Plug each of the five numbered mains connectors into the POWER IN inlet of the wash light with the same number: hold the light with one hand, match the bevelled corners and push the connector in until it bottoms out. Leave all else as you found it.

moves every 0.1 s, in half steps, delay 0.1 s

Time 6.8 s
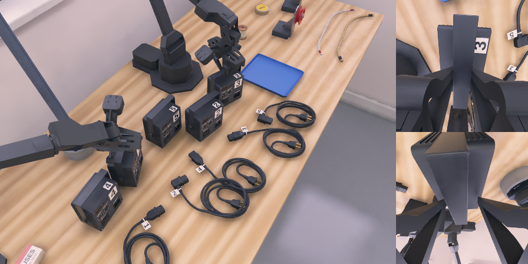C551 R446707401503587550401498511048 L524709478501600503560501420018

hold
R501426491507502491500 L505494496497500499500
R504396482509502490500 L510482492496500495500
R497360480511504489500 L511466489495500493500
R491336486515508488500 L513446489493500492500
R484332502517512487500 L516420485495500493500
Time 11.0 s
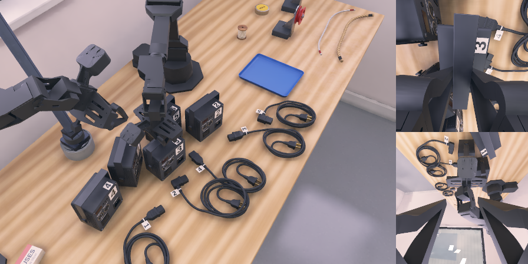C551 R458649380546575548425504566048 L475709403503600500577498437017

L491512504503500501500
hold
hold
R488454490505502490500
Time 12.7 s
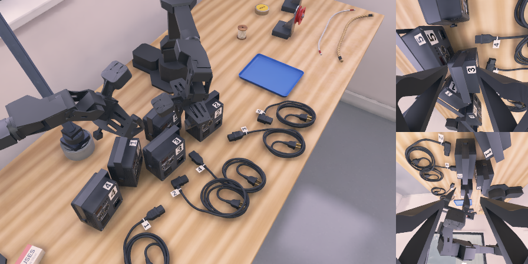C551 R464667388544577547425503566055 L492698414475597509554521418044

R520570537 L630558539490512531500
R521574539 L625564547486514535500
R519578540503500497500 L617566554477512541500
R517578539 L611562563468510544500
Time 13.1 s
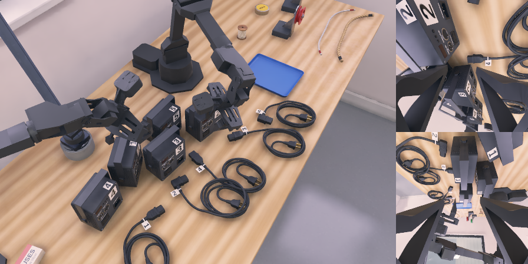C551 R467678393543577547425503566055 L512707420460591507542525413044

R513574536504500494500 L609552563461506543500
R515566533 L608544560458500535500
R519550533503500492500 L594546550460496526500
R523536534503500492500 L573552541467494519500
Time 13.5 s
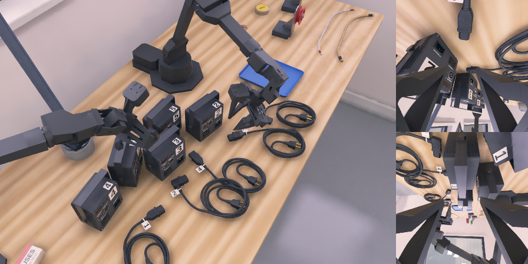C551 R470690398545576548425503566055 L529716429442581492532514406044

R523528532 L544556526475494512500
R519520527 L522554513
R517504522 L506538504
L500522500496498501500
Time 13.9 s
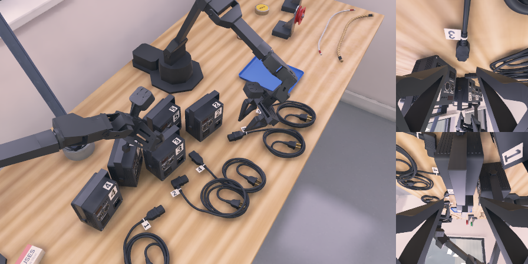C551 R473698402546575548425504566055 L536725433437576481534505406044

L500508500
hold
R507480508 L499500498
R518490513504502494500 L492508495497500499500
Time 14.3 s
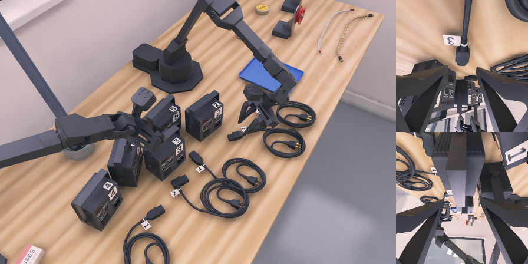C551 R473698403546575548425504566055 L536727434437575481534504406044

R529500519504504494500 L484520491496502500500
R536512527504504494500 L479534491
R537516531504504494500 L479540491496504500500
R532514528 L482540492
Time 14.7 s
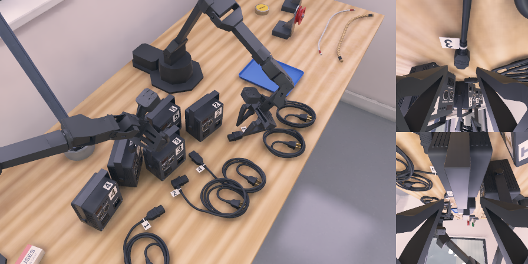C551 R476702404547575547426504567055 L534730433437575480533503406044

R526508524 L487532494
R520498518 L490522495
hold
hold
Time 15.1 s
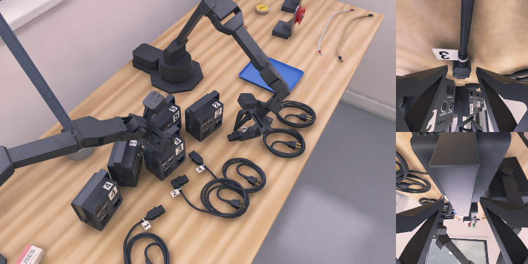C551 R479706407547575547427504568055 L533735432437575480532502405044

hold
R507478508504500494460 L497498497500500500460
R507478508504500494460 L497498497500500500460
R507478508504500494460 L497498497500500500460
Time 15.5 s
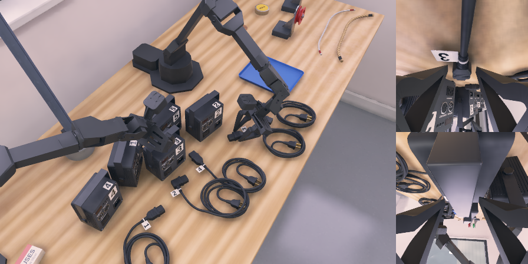C551 R480706407547575547427504568047 L532736432437575480532502405039

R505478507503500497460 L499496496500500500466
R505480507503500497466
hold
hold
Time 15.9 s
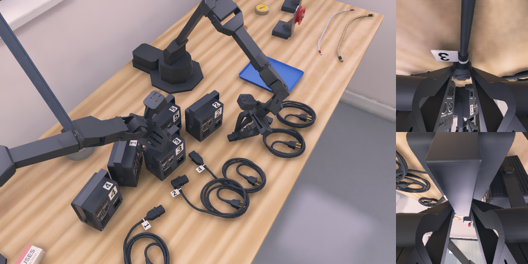C551 R480706407548574547427504568020 L532736432437575481532503405026

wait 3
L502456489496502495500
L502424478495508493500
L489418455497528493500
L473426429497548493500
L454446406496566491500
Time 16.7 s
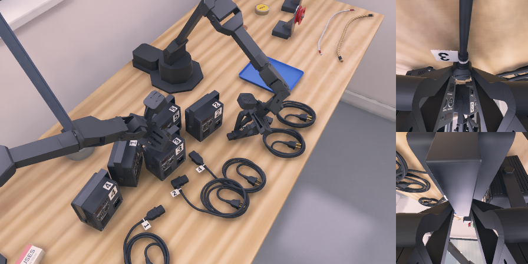C551 R480706407548574547427504568019 L531732431436575484529504404026

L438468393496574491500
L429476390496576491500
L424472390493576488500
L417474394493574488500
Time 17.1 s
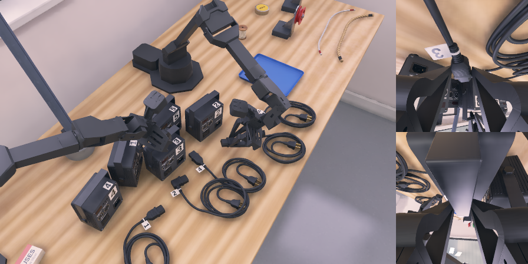C551 R480706408548574547427504568019 L524726417437578506494503400028

L413480400492572486500
L412486409492566486500
L413490417492562486500
L415498434495552493500
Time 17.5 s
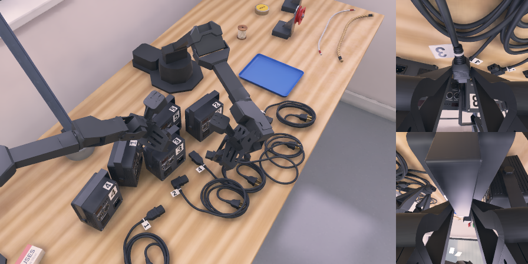C551 R480706408548574547427504568019 L514725403447581524462503408027

L420508451501542502500
L433520474506530511500
L450524491510518515500
L467516497508510514500
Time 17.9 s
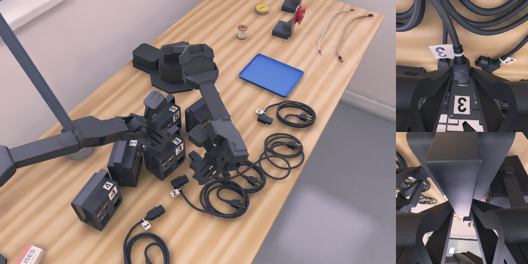C551 R480706408548574547427504568019 L500727394457582538438505421027

hold
L485496495
hold
hold
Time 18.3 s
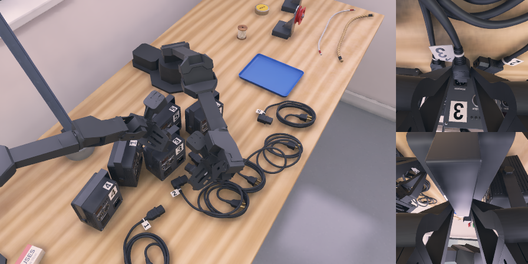C551 R480706408548574547427504568019 L498730394454578544436506423026

hold
hold
hold
hold
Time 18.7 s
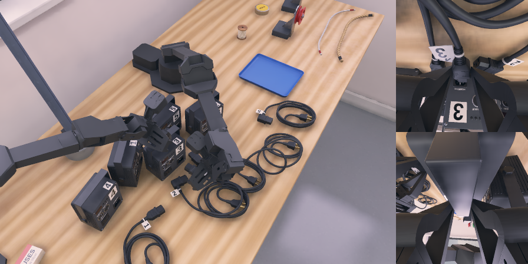C551 R480706408548574547427504568019 L497731394454577544436506423026

hold
R498508501500500500500 L490470497485512493500
R492534497496500506500 L489452500474520486500
R486562492492500512500 L486444503468524484500
R481588488487498518500 L482434503469524486500
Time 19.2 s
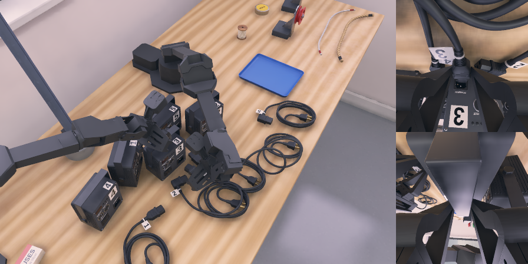C551 R480706408548574547427504568019 L497732395457579544434506425026

R475614484482498522500 L479444506
R470634482480498527500 L480454510483512494500
R470636482 L485456506
R470634482
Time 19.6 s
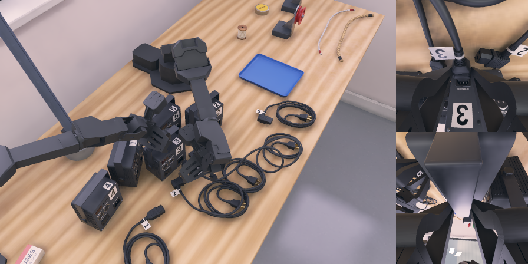C551 R480707407547575547426505568018 L495730397465584541428504431026

hold
hold
hold
hold
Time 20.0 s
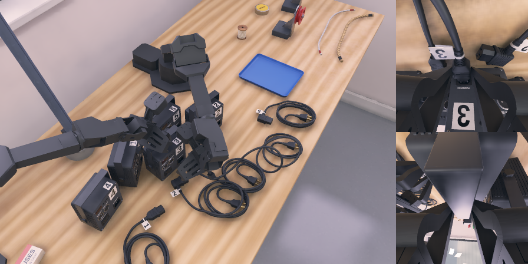C551 R480707407547575546427505568018 L494730398466585541427504432026

L496472495495500504500
L495482498503496507500
L487472500500496506500
L483464500495498504500
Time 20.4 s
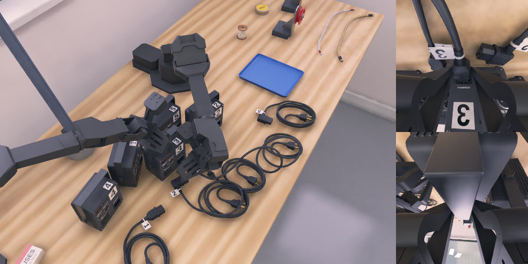C551 R480708407547575546426505568018 L494729398465584541427503431026

L481466501
L480464503
L481458501
L482458503
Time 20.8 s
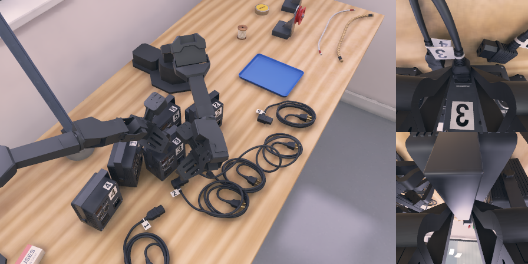C551 R480708407547575546427504568018 L492730400463582543428504430026

hold
hold
hold
hold
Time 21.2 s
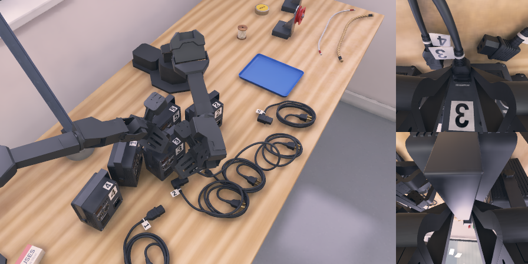C551 R480708407547575546427504568018 L491730401463583542429503430026

hold
hold
hold
hold
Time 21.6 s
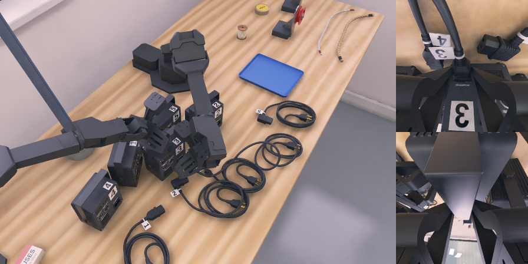C551 R480708407547575546427504568018 L491730401463583542429503430026

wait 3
R487640454477502524500 L449468511499506509500
R501650429474506523500 L415476524504510518500
R505652423472506523500 L409476524505510519500
R503468501504500494500 L500480494496500500500
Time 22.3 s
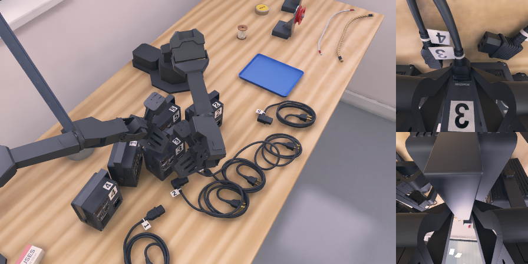C551 R480708407547575546427504568018 L490730402462582542429503429026

hold
hold
L507480491
R501468504
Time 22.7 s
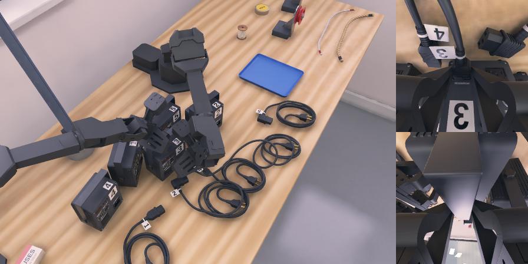C551 R480708407548575546427505568018 L490730402461582542430503429026

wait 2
L511480489492500497500
L515478488
L518478487490498495500
L519478488
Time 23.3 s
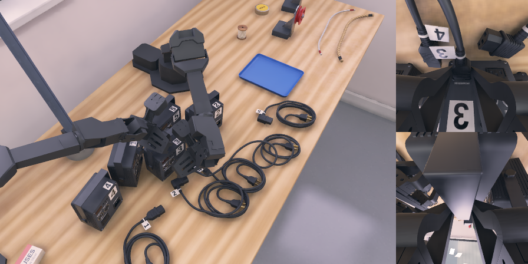C551 R480708407548575546427505568018 L490730402461582542430503429026

R500468504 L519478488
hold
hold
R500468504502500495530 L519478488490498495522
hold
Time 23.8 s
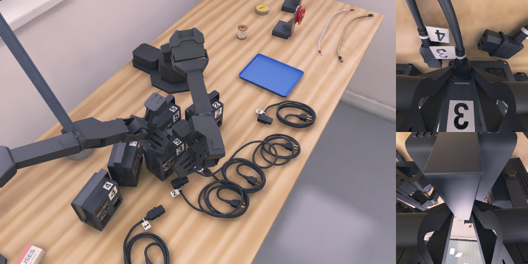C551 R480707407548575546427505568018 L490730402462582542430503429026

hold
hold
hold
hold
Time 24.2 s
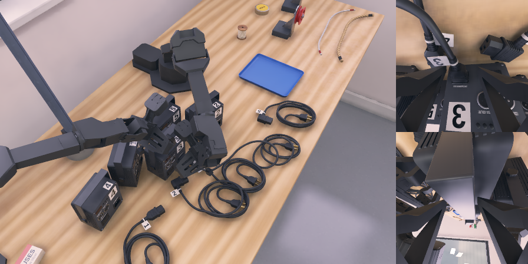C551 R480707406548575546428505569047 L492730401462583541430504428048

hold
hold
R483442489508504499500 L507476489494500500507
R469416469515512505500 L508472488
R452392446525526516500 L511448485492498497500
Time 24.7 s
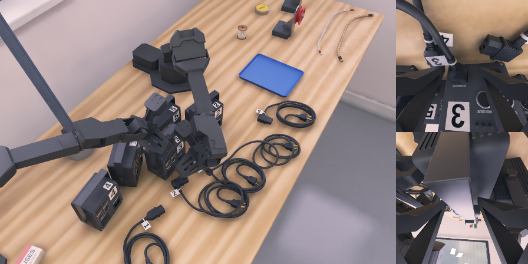C551 R480707406548575546428504569048 L492730401462583541430503428055

R443372428535538525500 L513424484492496495500
R439370423542548533500 L513412484493494492500
R436382426546552538500 L515406488492492490500
R433394431548554542500 L517404494493488488500
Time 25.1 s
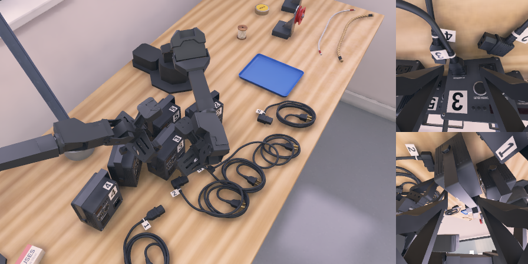C551 R471697396543576548445481581048 L493724400463583541432505427055

R434400437549554544500 L516402498494484485500
R431404441549554546500 L515402507498480484500
R430406445549554546500 L514406514501478480500
R426408447547552546500 L512408521503472475500
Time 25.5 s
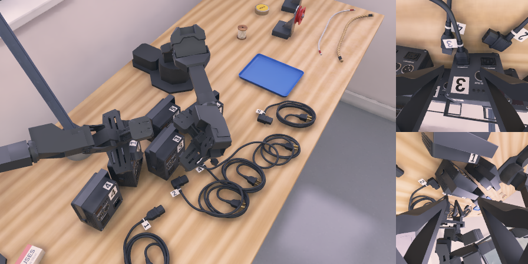C551 R462688387537576553481450585048 L495717401465584542439513422055

R425410449547550546500 L509408524506466470500
R424410452544546543500 L508410531507456461500
R429410454539538535500 L504412539506446455500
R445410461523518510500 L497414537502440450500
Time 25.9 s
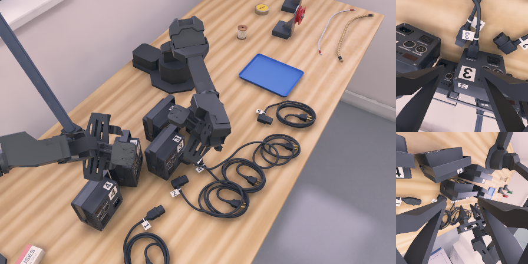C551 R452679380532573560520432571048 L496710405470586542459528413055

R467416470507496485500 L489416532498438449500
R493440481487474464500 L479424519491446454500
R514466492473460452500 L472432506486454463500
R529472498464454445500 L468440495481464471500
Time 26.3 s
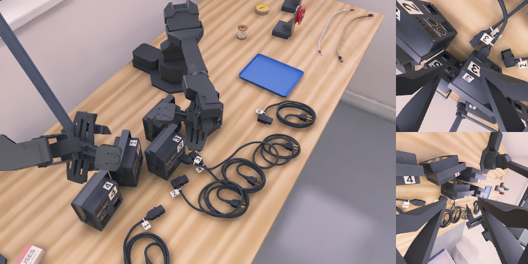C551 R448673376533571563520430569048 L496703409479590539493539408055

R537476503461452442500 L466444489478470476500
R541480506457450442500 L467450487478474481500
R541480506457450442500 L465454487478474482500
R536474504457448442500 L466458489478468482500
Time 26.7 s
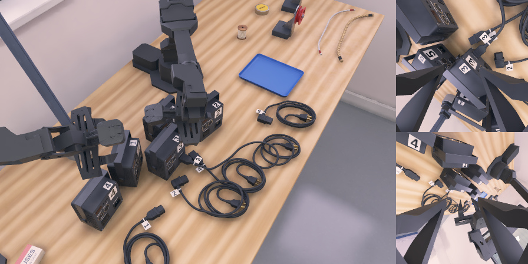C551 R452671375537573557482446582048 L491699408485594531516533407055

R530466499458450445500 L463460493479460478500
R511446485465458451500 L460458496476448475500
R492428473474470460500 L456454497472438472500
R477430466484480474500 L455444494467436474500
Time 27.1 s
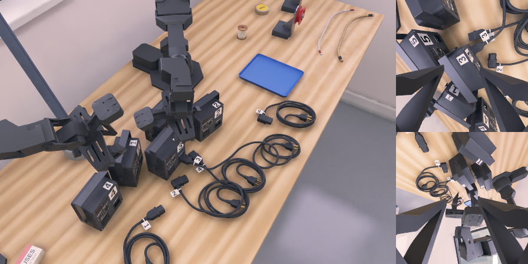C551 R456669374544575550445479581048 L485698406492597521543522413055

R467428463490486480500 L456438491464438477500
R472424466489484476500 L460446490464450484500
R483426472487480471500 L464460490468460489500
R496442484483478472500 L474476493474474493500
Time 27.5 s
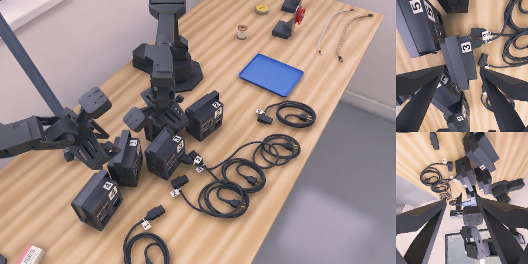C551 R453664370545576547436490576048 L479695404500600506572505430055

R506460493482478475500 L484488497
R507470497 L492486501484494497500
hold
hold
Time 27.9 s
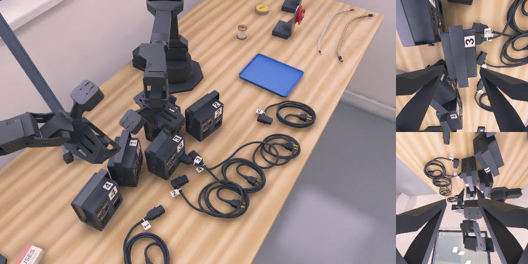C551 R454661368547576545428503570048 L477697403502600500577499437055

hold
R501482504500498496500 L499480503491488499500
L498496505492476501500
L498526505496470500500
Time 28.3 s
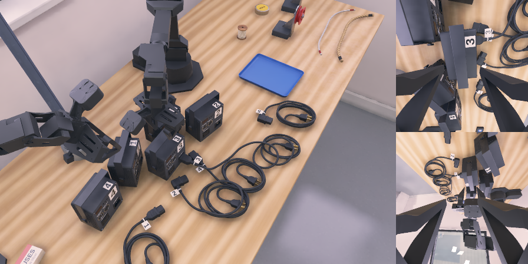C551 R454661368547576545428504569048 L477698403502600500579498439055

L498550505500474500500
L497552503500484500500
L498546501
L498530501
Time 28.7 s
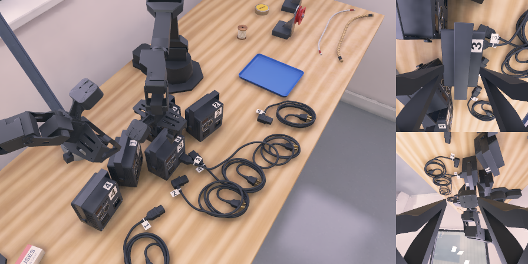C551 R454661368547576545427505569048 L476705404502600500587498450055

L498516501500498500500
hold
hold
L498498501500500500460
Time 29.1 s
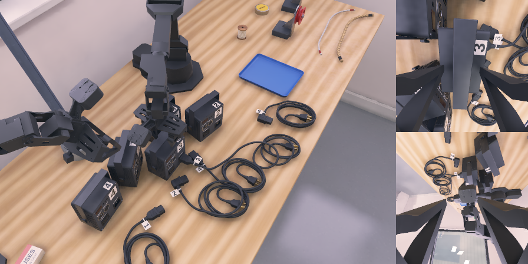C551 R454661368548576545427505569048 L476708404502600501587498451055

L498498501498500501460
L497498499498500501460
L497498499498500501460
L497496499497500499466
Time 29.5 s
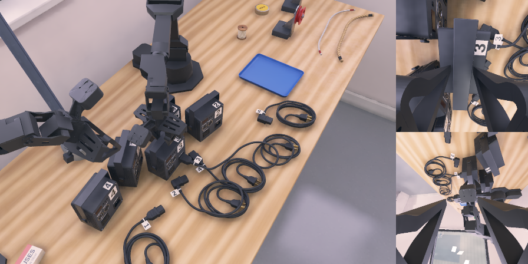C551 R454661368548575545427505569048 L476708404502600501587498451034

hold
hold
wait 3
L506440493491502499500
L517388487485504499500
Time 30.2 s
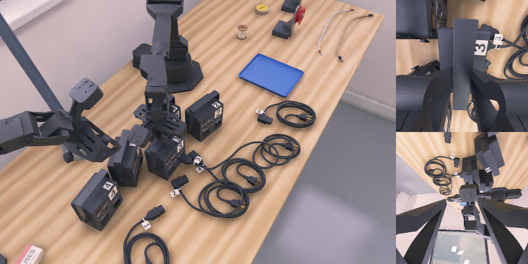C551 R454661368548575545427505569048 L476709404503600501587498451018

L540354487482518498500
L566340488482532498500
L592354500482546498500
L609376510483552496500
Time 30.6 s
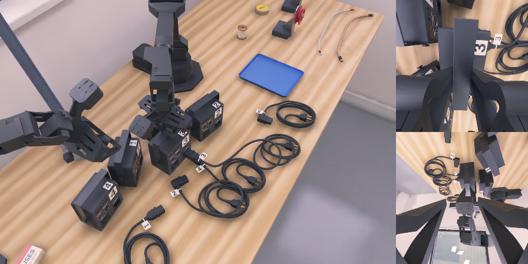C551 R454661368548575545427505569048 L482697403503600501582498442017

L620396523485554495500
L622404535487554494500
L616394552487546494500
L606382571487538494500
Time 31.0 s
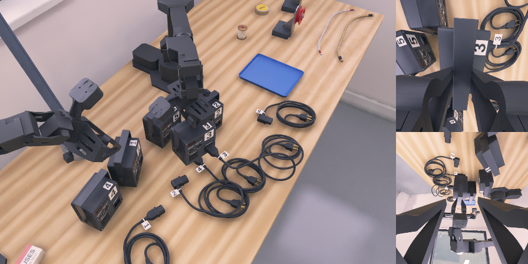C551 R454661368548575545427505569048 L500690406503600501561499421018

L590376590488526496500
L576378606488516496500
L569382615490508497500
L564392623490502497500
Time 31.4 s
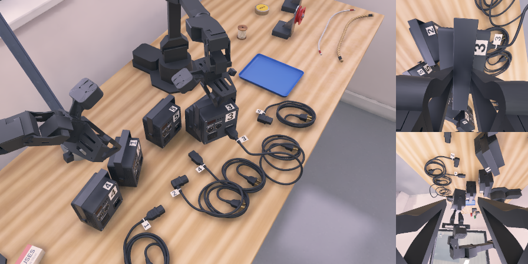C551 R454661368548575545427505569048 L514680418503600502549500413018

L565408627492500497500
L566422629
L567440631
L563456634491500493500
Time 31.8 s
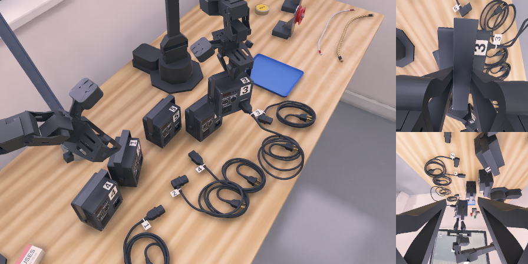C551 R454661368548575545427505569048 L524672433502600503548501412018

L551478641491502493500
L536496640493504492500
L513516632493508494500
L495532617493510494500
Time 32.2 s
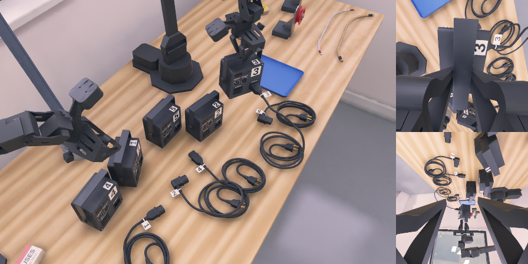C551 R454661368548575545427505569048 L534672455502600503546502411018

R501488502 L480546600493510494500
L470556584493510494500
L464566569495512493500
L462576557495512493500
